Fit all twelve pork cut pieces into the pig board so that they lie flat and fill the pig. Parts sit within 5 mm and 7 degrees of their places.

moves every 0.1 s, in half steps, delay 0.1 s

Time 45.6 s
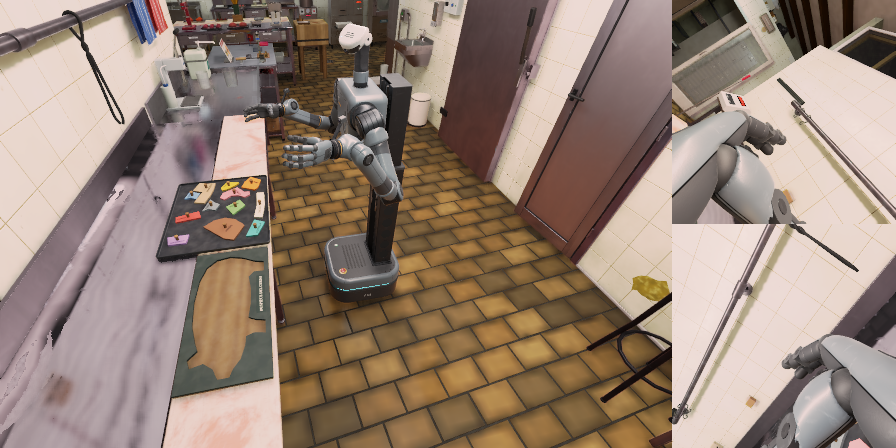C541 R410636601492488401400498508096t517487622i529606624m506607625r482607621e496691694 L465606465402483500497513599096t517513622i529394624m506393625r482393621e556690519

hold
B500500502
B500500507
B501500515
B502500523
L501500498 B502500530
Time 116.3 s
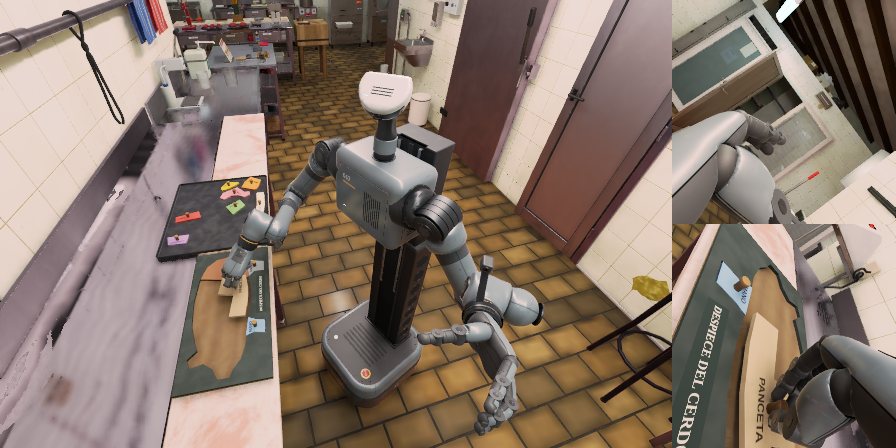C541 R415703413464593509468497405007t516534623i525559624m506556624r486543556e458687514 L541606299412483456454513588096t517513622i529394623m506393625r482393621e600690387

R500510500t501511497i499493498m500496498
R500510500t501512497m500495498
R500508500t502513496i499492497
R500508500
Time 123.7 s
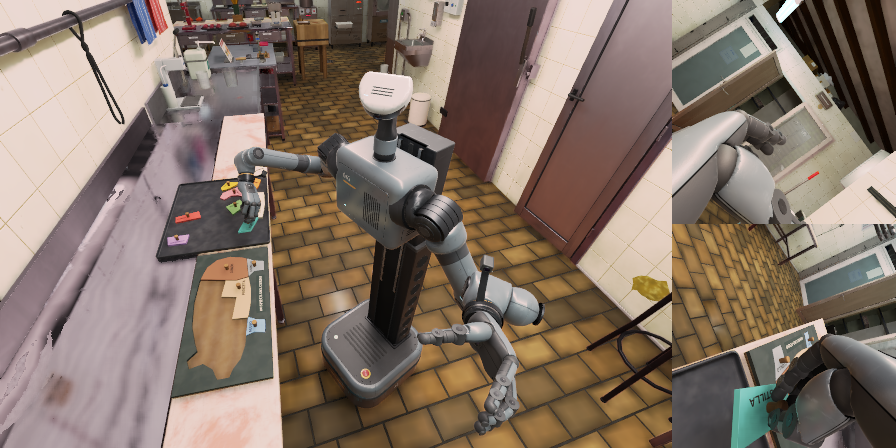C541 R413690477465589469556494418007t517535623i525558624m506558624r487542558e489675548 L541606299412483456454513588096t517513622i529394623m506393625r482393621e600690387

R489494393499494502500
R492498392499492502500
R493500393499492502500
R495500394499494502500
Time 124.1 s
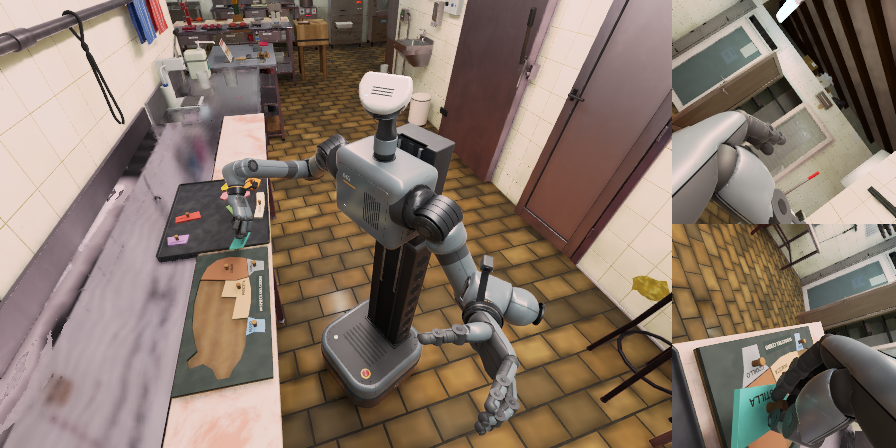C541 R410689454467589468561494421007t517535623i525558624m506558624r486543556e473675543 L541606299412483456454513588096t517513622i529394623m506393625r482393621e600690387

R496500392498494499500
R499500392498492499500
R499500392499492502500
R500500393499494502500
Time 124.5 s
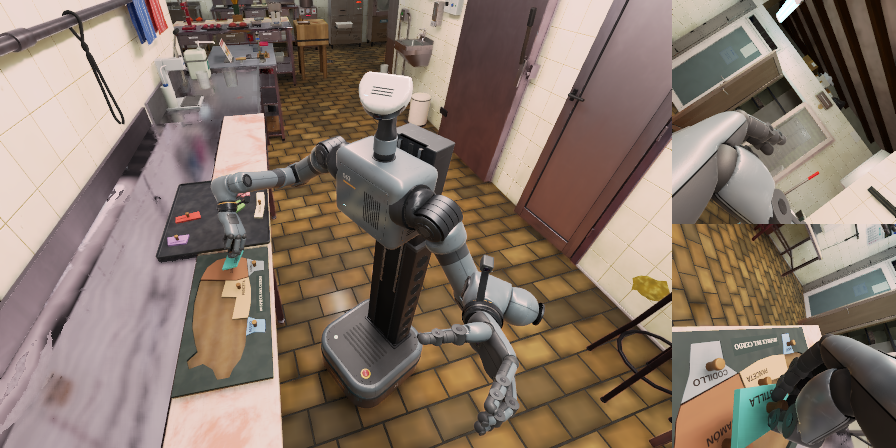C541 R410689431469589467565494424007t517535623i525558624m506558624r486543556e458675532 L541606299412483456454513588096t517513622i529394623m506393625r482393621e600690387

R501500391497494501500
R501504391497492501500e456510414
R502510394499492502500e465508412
R502520402499492502500
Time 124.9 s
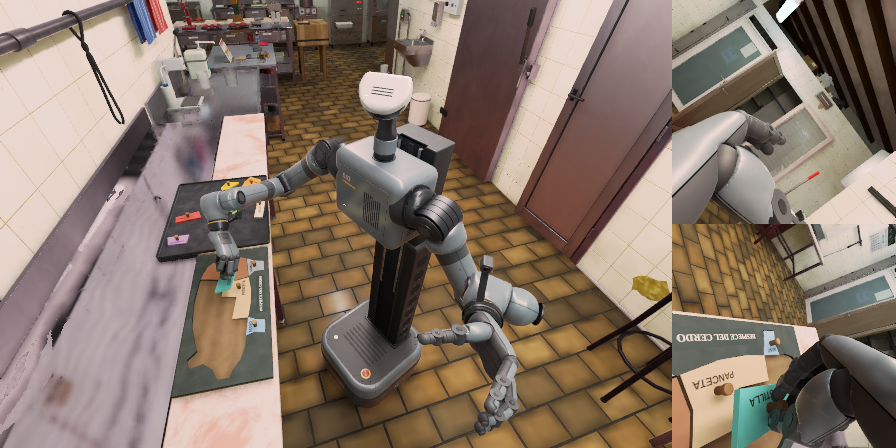C541 R410690408470589465568494427007t517535623i525558624m506558624r486543556e446676516 L541606299412483456454513588096t517513622i529394623m506393625r482393621e600690387

R502528419499494502500
R501540448
R502546476498498499500
R502540492
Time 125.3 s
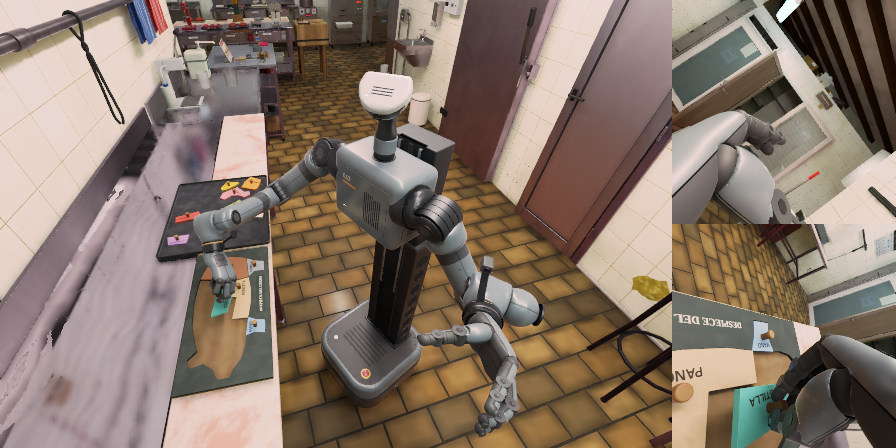C541 R410696393471589464571495430007t517535623i525558624m506558624r486543556e442677502 L541606298412483456454513588096t517513622i529394623m506393625r482393621e600689387

R501528498
R500514500499500502500
hold
hold
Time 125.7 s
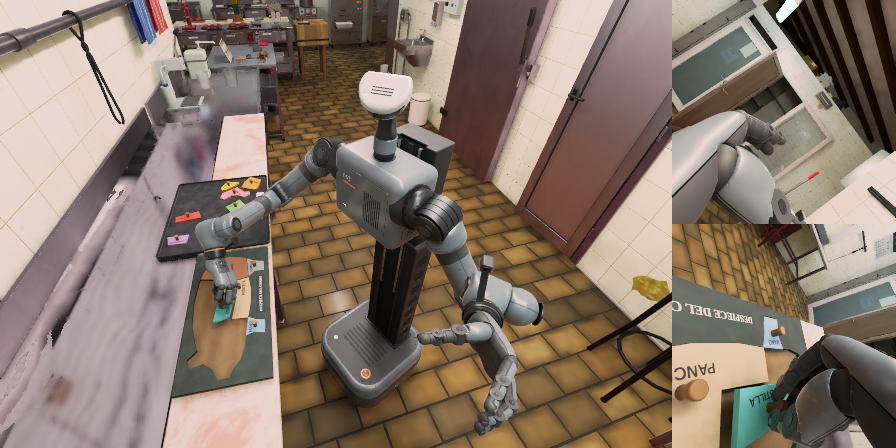C541 R410701393471588463571495430007t517535623i525558624m506558624r486543556e444679502 L541606299412483456454513588096t517513622i529394623m506393625r482393621e600689387

hold
hold
R502504501505496503500
R502508501510492508500
R500510500508494507500
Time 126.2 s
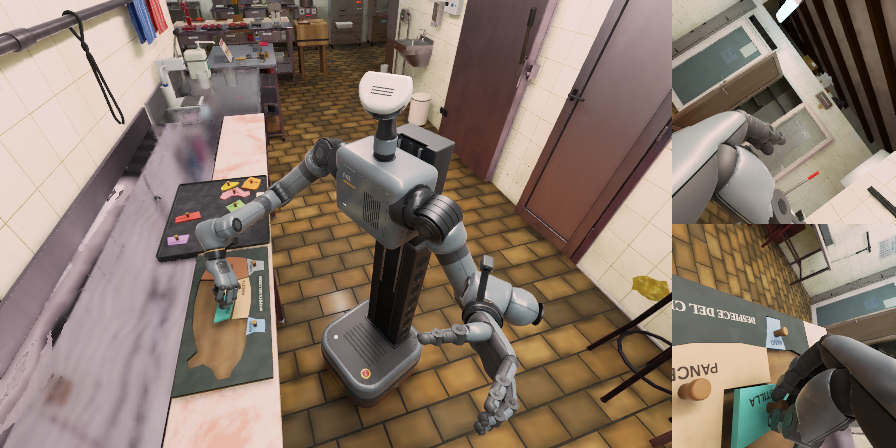C541 R410702393470589465573497431007t517535623i525558624m506558624r486543556e444679502 L541606299412483456454513588096t517513622i529394623m506393625r482393621e600689387

R500508500
R500510500
R500510500
R500510500
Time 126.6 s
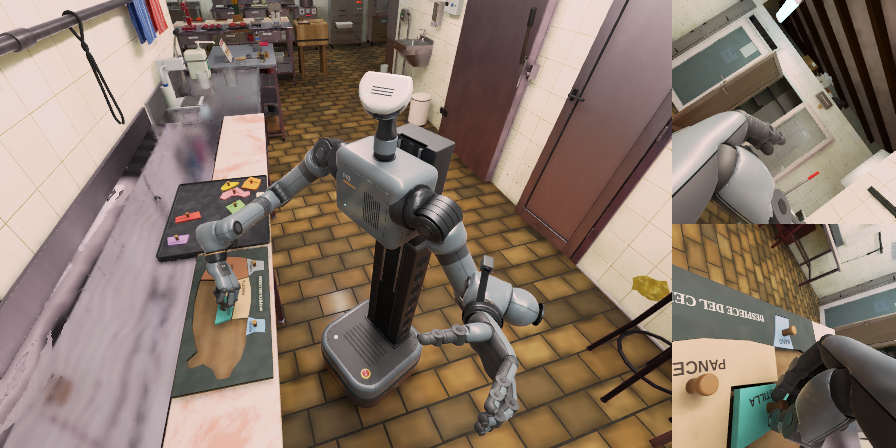C541 R410704393469589467574501433007t517535623i525558624m506558624r486543556e443678501 L541606299412483456454513588096t517513622i529394623m506393625r482393621e600689387

R500510500
R502508501
R503504504
R505500507t500510497
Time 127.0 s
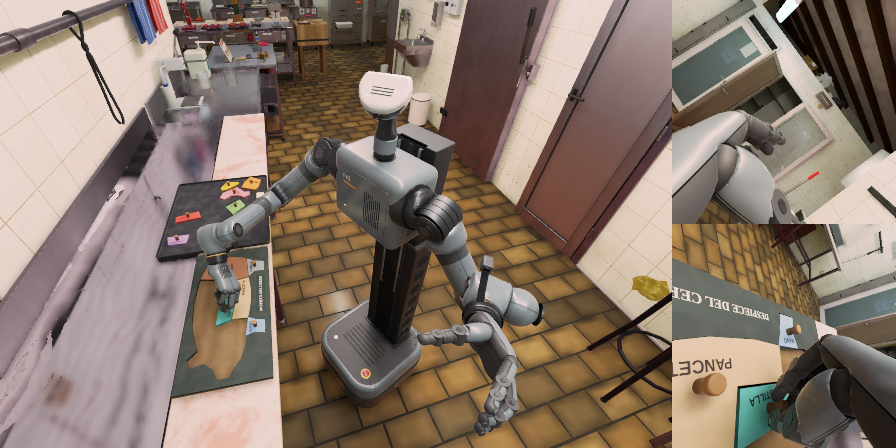C541 R410706393469589467574501433007t517535623i525558624m506558624r486543556e443679501 L541606298412483456454513588096t517513622i529394623m506393625r482393621e600689387

R505500507
hold
hold
Rt500509497m500496498
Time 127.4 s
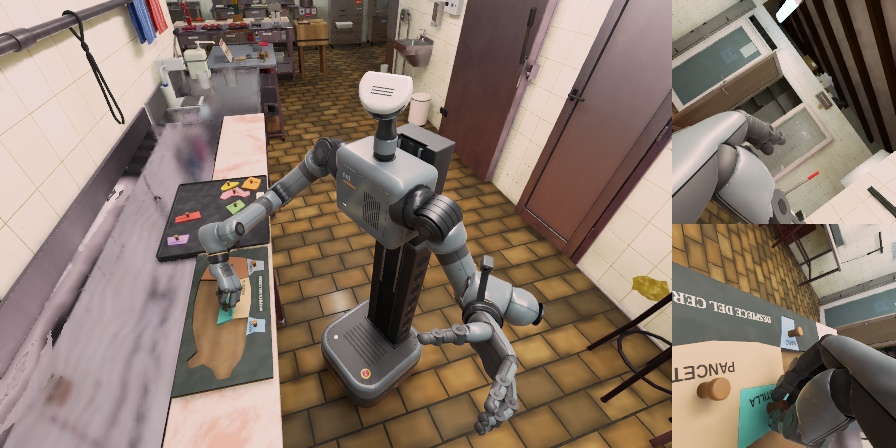C541 R411706394469589466574501433007t516535623i525558624m506558624r486543556e444679502 L541606299412483456454513588096t517513622i529394623m506393625r482393621e600689387

R502500501500502500500t500504499i500498499m500498499
Rt500499500i500501500m500501500
R502498501t500499500m500501500
Rt500499500i500502500m500502500
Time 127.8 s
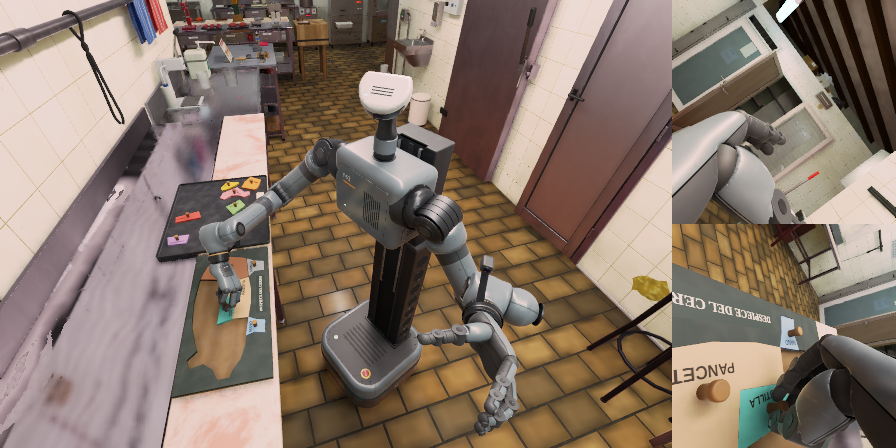C541 R411706394468589467573501432009t516533623i525559624m506559624r486543556e444679503 L541606298412483456454513588096t517513622i529394623m506393625r482393621e600689387

R500496500t500498500i500503500m500502500
Rt500496500i500504500m500504500
hold
Ri500503500m500504500r500499505
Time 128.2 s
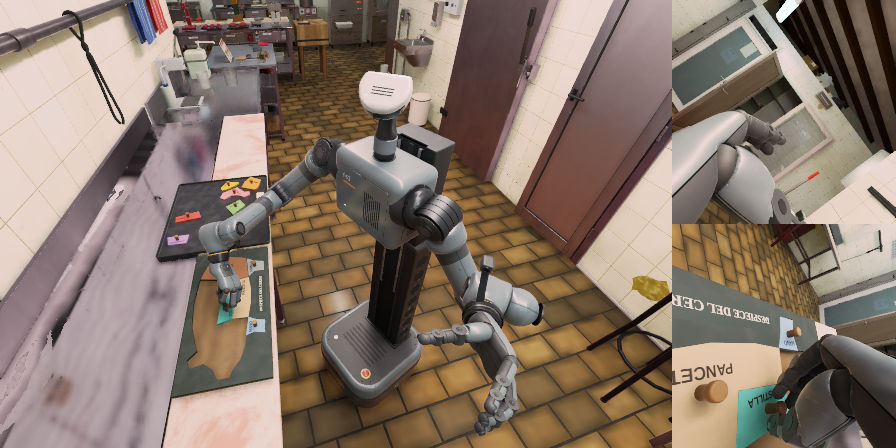C541 R411706394468589467573501432016t516530623i525563624m506562624r486543556e444679502 L541606299412483456454513588096t517513622i529394623m506393625r482393621e600689387

hold
R499498502t501498500i500503500m500503500r500500506
R500486500t501497500i500503500m500503500r500499505
R500472500r500499505
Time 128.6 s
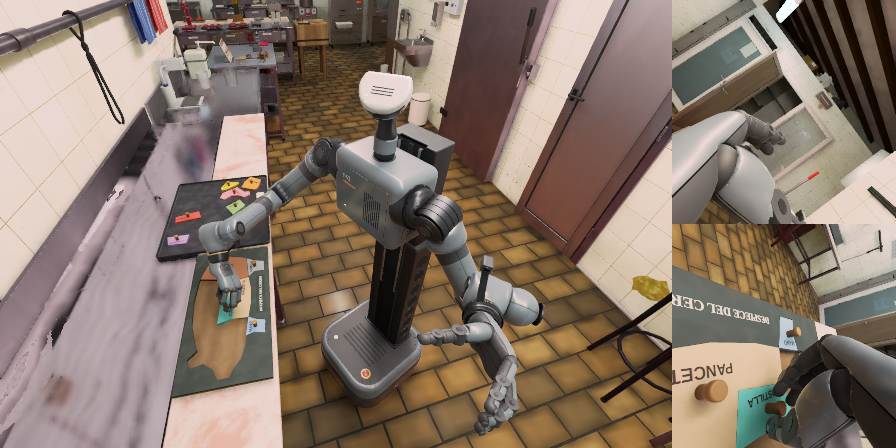C541 R411705394468589467573501432021t517528623i525566624m506566624r487542562e444679503 L541606298412483456454513588096t517513622i529394623m506393625r482393621e600689387

R498456503500504500500
R496446511500510500500
R491454520500520500500
R486470529500528500500
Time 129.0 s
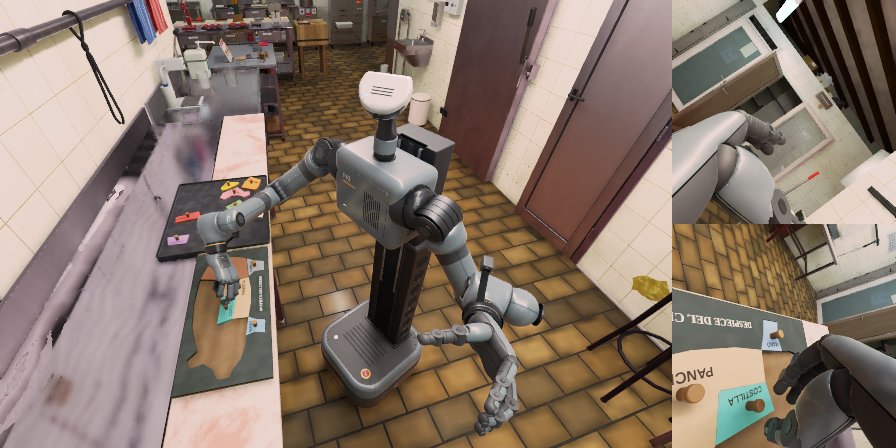C541 R410696396467589468570501428025t517526623i525567624m506568624r487541566e442677503 L541606298412483456454513588096t517513622i529394623m506393625r482393621e600689387

R482484536500534500500
R482492540498538499500
R483498543498538499500e530518533
R480500544499538502500
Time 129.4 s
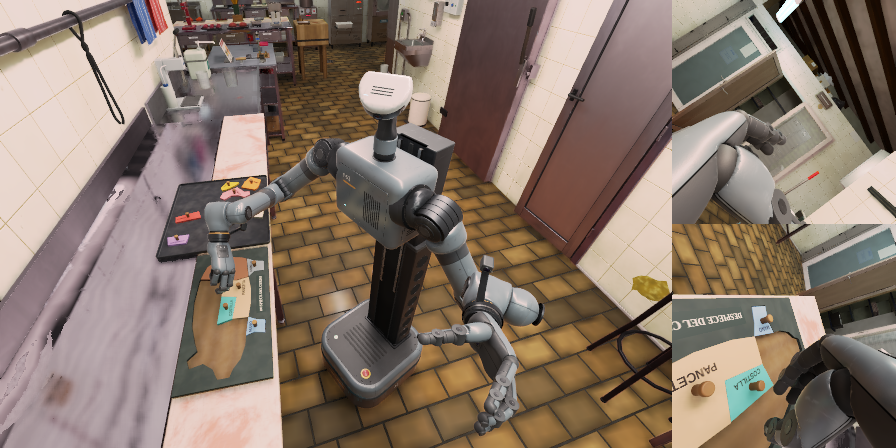C541 R407693404460589478549500413025t517526623i525567624m506568624r487541566e445678510 L541606299412483456454513588096t517513622i529394623m506393625r482393621e600689387

R480500544500538500500
R480500544500538500500
R481500547500536500500
R482500549499536502500
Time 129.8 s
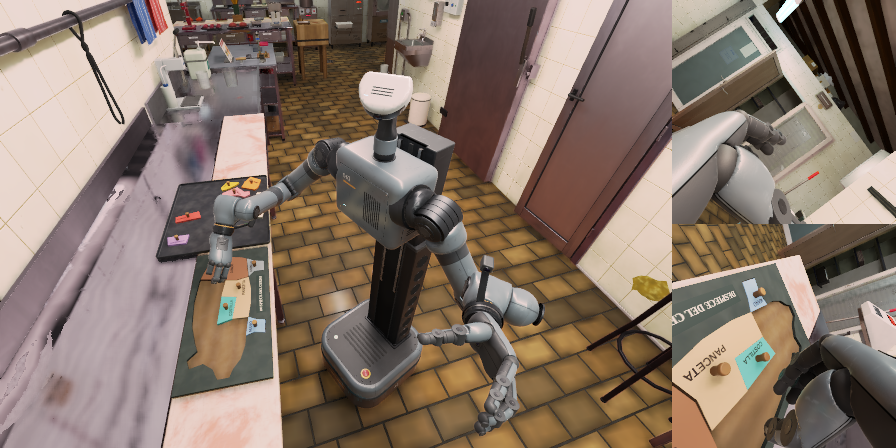C541 R402693414456589489523499403025t517526623i525567624m506568624r487541566e451681516 L541606298412483456454513588096t517513622i529394623m506393625r482393621e600690387

R480500553499538502500
R481500554500538500500
R481498554500538500500
R482500556500538500500
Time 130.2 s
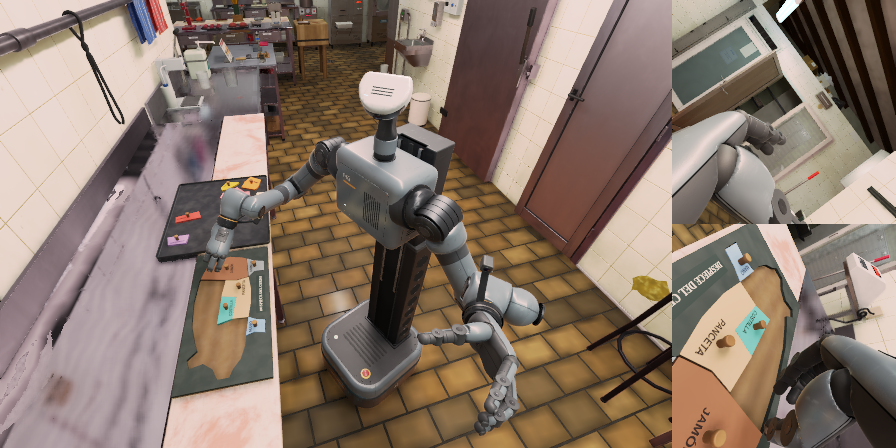C541 R398693426454589501495499400025t517526623i525567624m506568624r487541566e457683521 L541606299412483456454513588096t517513622i529394623m506393625r482393621e600690387

R481500558499538502500
R482500561499538502500e534514512
R483500564500538500500
R486500566500538500500
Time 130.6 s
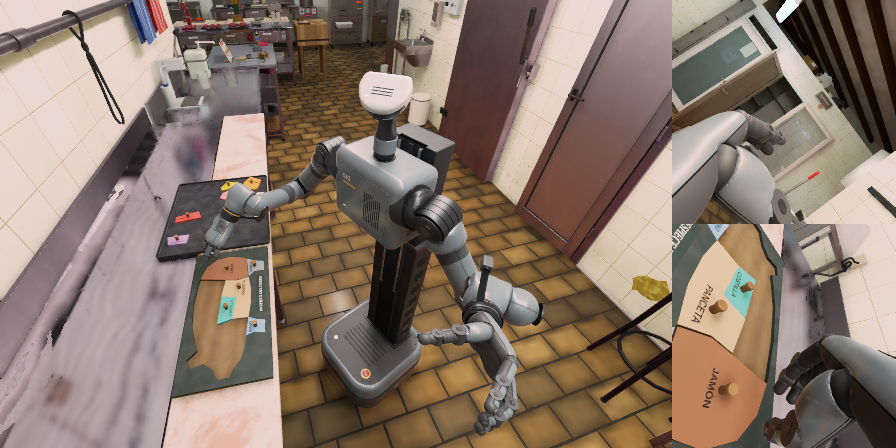C541 R394693439456589513467498406025t517526623i525567624m506568624r487541566e464685525 L541606299412483456454513588096t517513622i529394623m506393625r482393621e600690387

R488500567500538500500
R487500568499538502500
R489500569501538503500
R492500571502538501500
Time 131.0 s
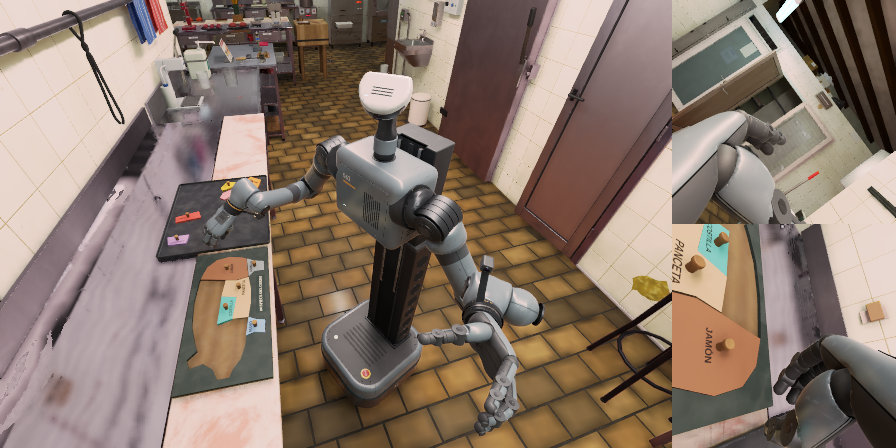C541 R391693454461589524442497419025t517526623i525567624m506568624r487541566e471687527 L541606299412483456454513588096t517513622i529394623m506393625r482393621e600690387

R496500573500536500500
R497500574500536500500
R499500575502538501500
R501500576502538501500
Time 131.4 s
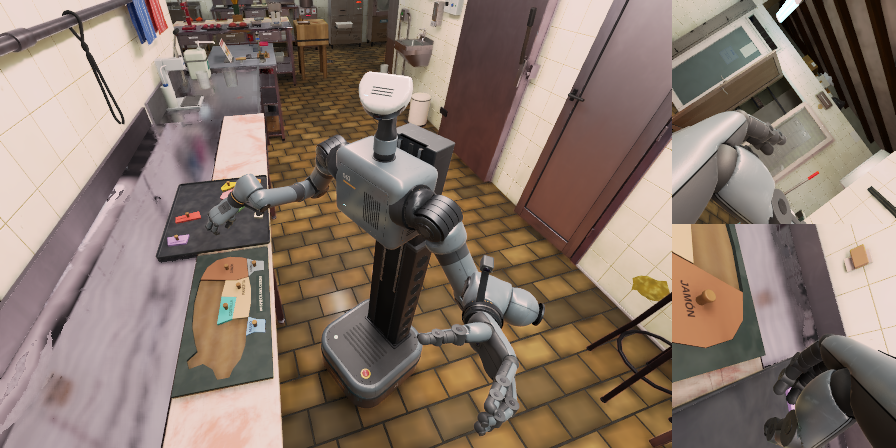C541 R391693470469589534422496437025t517526623i525567624m506568624r487541566e477688530 L541606299412483456454513588096t517513622i529394623m506393625r482393621e600690387

R504500575502538501500
R506498575501538503500
R511498575501538503500
R514500574500538500500
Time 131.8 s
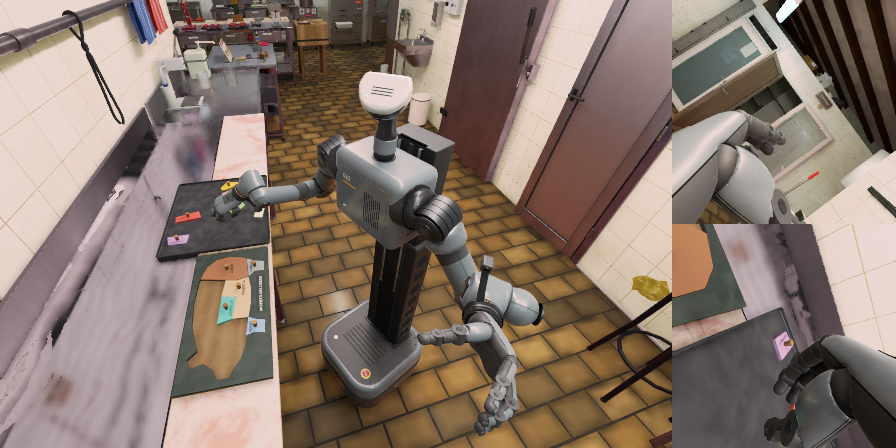C541 R392693487478588542408495462025t517526623i525567624m506568624r487541566e483689531 L541606299412483456454513588096t517513622i529394623m506393625r482393621e600690387

R517500572500538500500
R520500571502538501500
R521500569502538501500
R524500568502538501500
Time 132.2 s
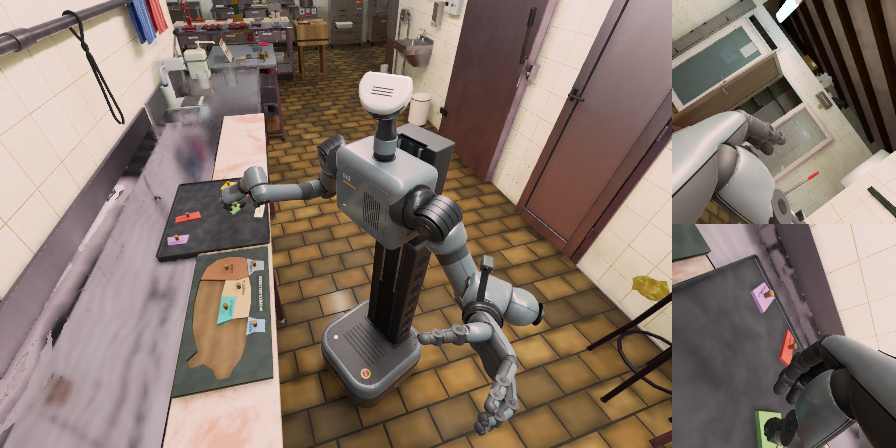C541 R397693503490588546401495489025t517526623i525567624m506568624r487541566e490690531 L541606299412483456454513588096t517513622i529394623m506393625r482393621e600690387

R526500565502538501500
R528500561502538501500
R531502559500538500500
R532502557500536500500e516500500
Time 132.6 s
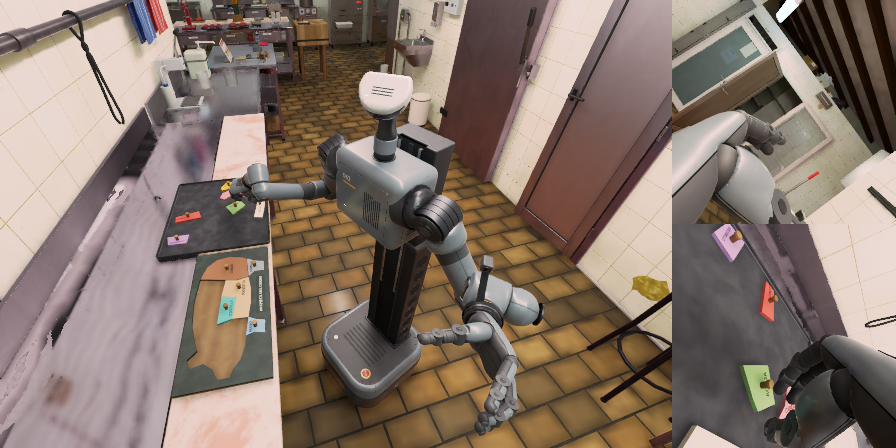C541 R403693517503588547402494517025t517526623i525567624m506568624r487541566e494691531 L541606299412483456454513588096t517513622i529394623m506393625r482393621e600690387

R530506549502534501500e515500502
R528512541503532499500e515502497
R523520533503526499500
R518524526500520500500
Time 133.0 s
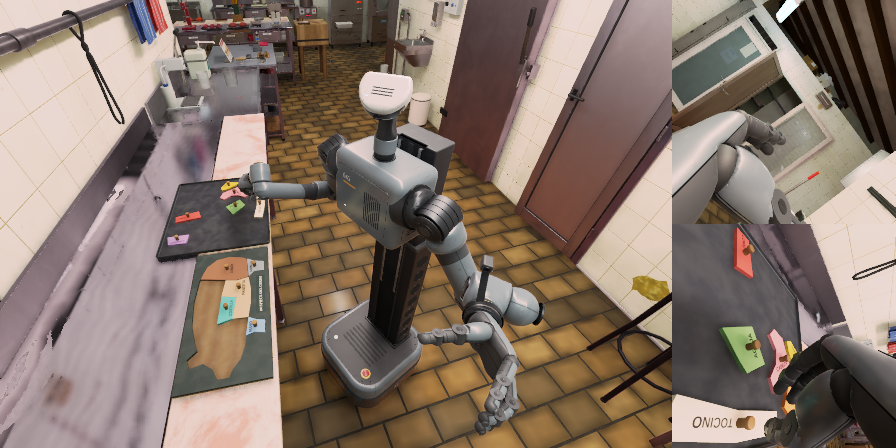C541 R410695527514588545409494541025t517526623i525567624m506568624r487541566e498691530 L541606299412483456454513588096t517513622i529394623m506393625r482393621e600690387

R511526513500512500500
R504522505
R502514501
hold
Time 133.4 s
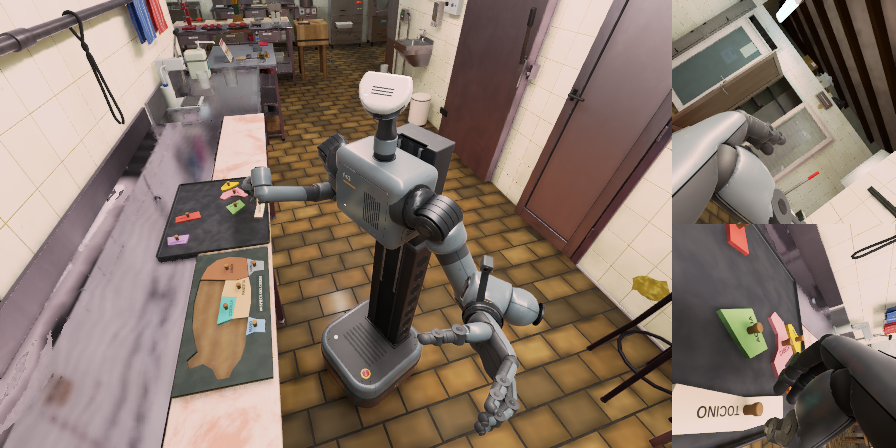C541 R412700529517588544412494547025t517526623i525567624m506568624r487541566e502691529 L541606299412483456454513588096t517513622i529394623m506393625r482393621e600690387

hold
hold
R497510501
R497520501t500501500i500499500m500499500
R497528501t500504500
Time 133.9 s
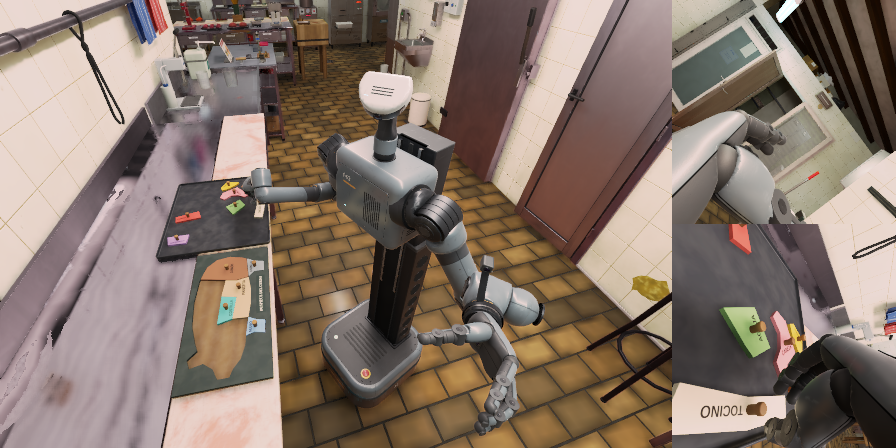C541 R412701529517588544412494547025t517526623i525567624m506568624r487541566e502691529 L541606299412483456454513588096t517513622i529394623m506393625r482393621e600690387

R499530502t500502500m500498500
R500526500t500504500i500496500m500496500
R500518500t500504500m500496500
R500510500i500496500m500495500
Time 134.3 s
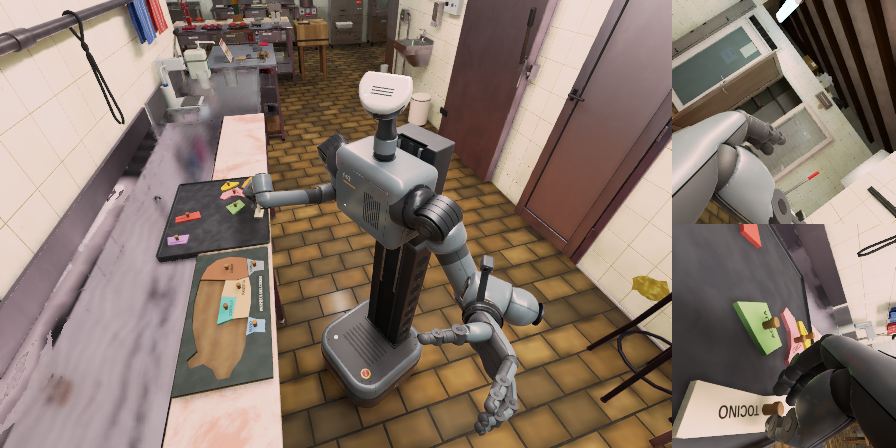C541 R412707529517588544412494547018t517530623i525565624m506564624r487541566e505692528 L541606299412483456454513588096t517513622i529394623m506393625r482393621e600690387

Rt500504500i500496500m500495500
Rt500504500i500496500m500495500
Ri500496500m500495500
Rt500499500i500496500m500501500
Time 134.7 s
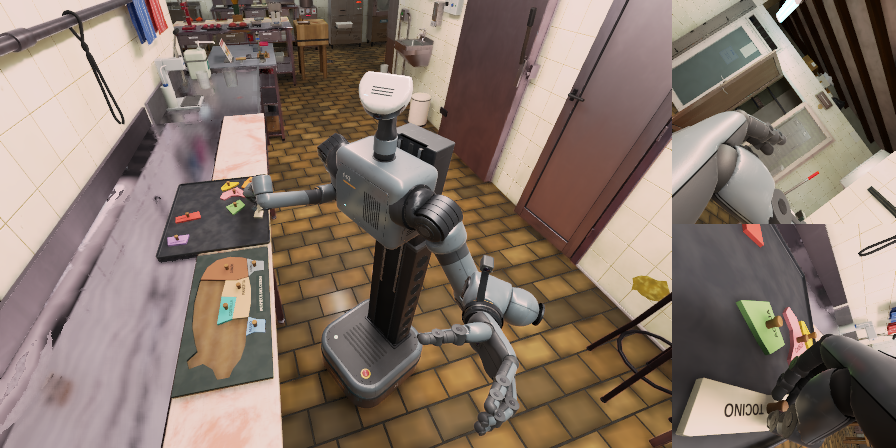C541 R412708530517588544412494547010t517533624i525560624m506559625r487541566e505692528 L541606299412483456454513588096t517513622i529394623m506393625r482393621e600690387

Ri500495500m500501500
Rt500504499i500499500m500497499
Rt501510498i500499499m500494498r500500499
R500498500t501508498i500500499m500496499r500500497
